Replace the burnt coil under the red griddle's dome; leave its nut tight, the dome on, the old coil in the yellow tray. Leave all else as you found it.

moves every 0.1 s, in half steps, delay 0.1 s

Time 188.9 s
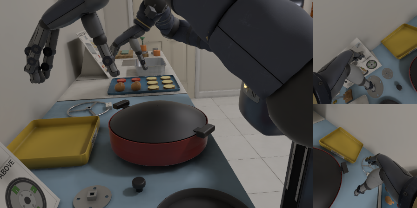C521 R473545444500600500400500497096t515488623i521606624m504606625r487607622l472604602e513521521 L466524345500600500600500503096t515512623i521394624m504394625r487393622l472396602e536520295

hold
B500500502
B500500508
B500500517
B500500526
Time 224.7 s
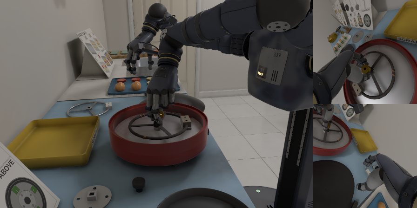C521 R482554476500600500426500433068t515505625i524588626m507588625r490540566l479539559e525534563 L497570405500600500534500594024t515473624i524435625m506434625r490457555l478459551e558502370

hold
hold
Rt500505500i500494500m500493500 L500494500
Rt500510500i500489500m500488500 L500486500
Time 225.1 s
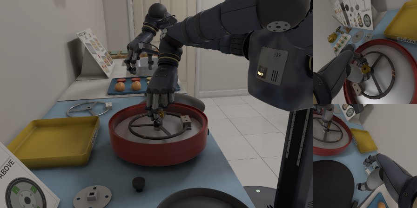C521 R483554476500600500426500433068t515505625i524588626m507588625r490540566l479539559e525534563 L498570405500600500534500594024t514473624i523435625m506434626r490457555l478459551e559502370

Rt500510500i500489500m500488500 L502476500
Rt500509500i500490500m500495500 L502472500
Rt500508500m500495500 L500472500t500488497m500507497
R502500496t500502499i500497499m500497499 L500476498500502500500t500486497i499505499m500508497
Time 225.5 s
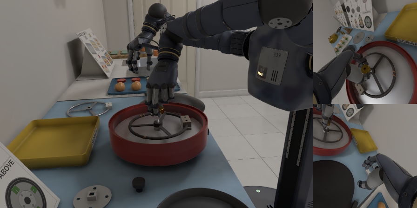C521 R483554476500600500426500433044t515517625i524574626m507576625r490540566l479539559e525534563 L498565405500600500534500594024t514473624i523435625m506434626r490457555l478459551e560500370

R509502481500504500500t501511498i499493499m500491498r500501498l500500498 L497484488498514500500t501484496i499506499m500509497
R521502461498510502500t500502500i500498500m500499500r500501500l500499500 L492492473500530500500t501483495i499506498m500509496
R532504438498516504500t501512498i499494499m500495499r500500499l500500499 L489498455500548500500e536500444
R541506421498518504500t500497501i500503501m500503501r500500501l500500501 L488498445500560500500m500510496e549506429
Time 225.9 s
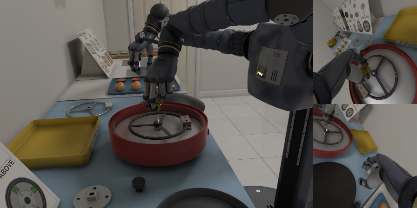C521 R485554470499600499422499437031t515524624i524569625m507570625r490541565l479539559e522533559 L496563401500600500548500588023t514473624i523435625m506434625r490457555l478459551e565499363

R546508413498520504500 L486496441500566500500e553516421
R546510413498522504500r500500501 L484494441502568500500e557526420
R546508413498522506500 L484496441502568500500e557532426
R548508413498520506500 L484496441500568500500e554538433
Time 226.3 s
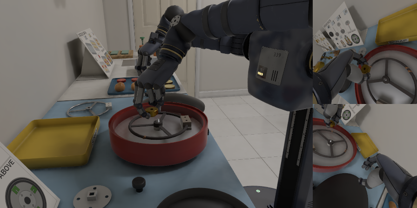C521 R495556451496600498414495450035t515522625i523572626m507572625r490541566l478539559e513529541 L493562388501600500584499554023t514473624i523435625m507434625r490457555l478459551e576504347

R548508413498520504500 L484496441500570502500e550540443
R546508413498522504500 L484496441502570502500e543540453
R546508413498522504500 L484496441502568500500
R546508411498522504500e500472380 L482494439500568500500
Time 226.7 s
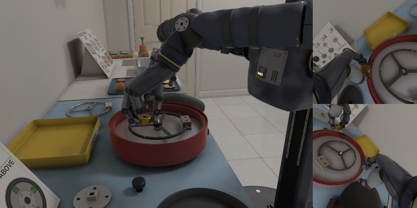C521 R505558432492600497407491464036t515521625i523572626m507572625r490540566l478539559e508525516 L489561375500600500600500505023t514473624i523435625m507434625r490457555l478459551e585513337

R546508411498522506500e518442381 L482496441500570502500
R546510415498520506500e533424390 L484496441500570502500
R539514430498520506500e536440404 L486496443500566500500
R530520446498520504500e529474420 L485494449500562500500
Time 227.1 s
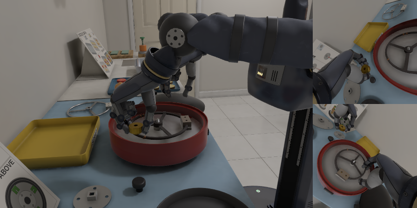C521 R514560413487599498403487480036t515521625i523572626m507572625r490540566l478539559e514512492 L486560362500600500590500456023t514473624i523435625m507434625r490457555l478459551e582522335

R516530469500516504500e522490443 L486496461500552502500
R507534490500514504500e516488467 L490498473498536502500
R502520500e509490487 L495498486498518500500
L500498496
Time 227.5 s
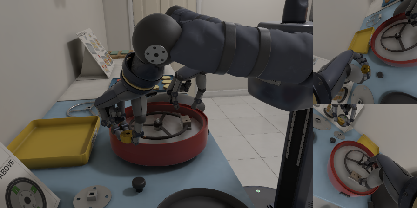C521 R517567408484599499402484492036t515521625i523572626m507572625r490540566l478539559e518510483 L483560354500600500570500429023t514473624i523435625m507434625r490457555l478459551e575525340

hold
R500500500
hold
hold
hold
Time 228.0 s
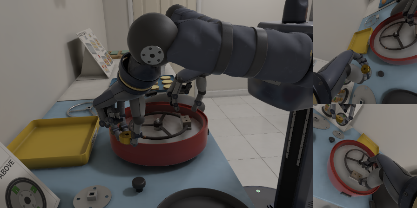C521 R517567408484599499402484492036t515521625i523572626m507572625r490540566l478539559e518510483 L483560354500600500570500428023t514473624i523435625m507434625r490457555l478459551e575525340

R502512500
R502526498
R502530498
R502530500
